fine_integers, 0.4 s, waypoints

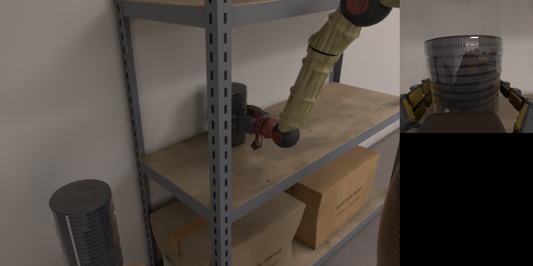R 80 -754 113, -3 -100 1, -100 3 -1, 132. Camera 866 85 566, -56 -71 -43, -77 64 -4
8050,-75442,11272,11807,-12229,11933,13196

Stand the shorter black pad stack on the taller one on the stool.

8004,-75422,11178,11824,-12231,11918,9198
